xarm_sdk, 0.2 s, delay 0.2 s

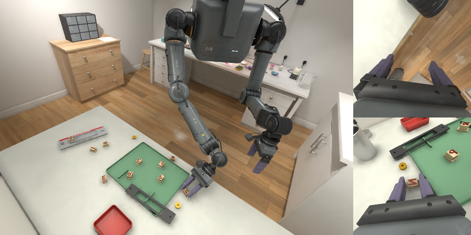R 577 -164 826, 42 -68 -60, -85 -53 0, 36. L 520 125 977, 8 -12 -99, -98 19 -10, 94. Base. Camera 973 -303 1580, -77 10 -63, 5 99 10
right.set_servo_cartesian([577.0, -163.9, 825.5, 179.9, -53.4, -58.2])
right.set_gripper_position(328)
left.set_servo_cartesian([519.8, 124.6, 977.0, -174.3, -5.7, -101.8])
left.set_gripper_position(850)
base.move(0.0, 0.0, 0.0)

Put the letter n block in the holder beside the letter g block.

right.set_servo_cartesian([576.2, -164.1, 825.6, 180.0, -53.4, -57.9])
right.set_gripper_position(192)
left.set_servo_cartesian([519.8, 124.6, 977.0, -174.4, -5.7, -101.8])
base.move(0.0, 0.1, 0.0)
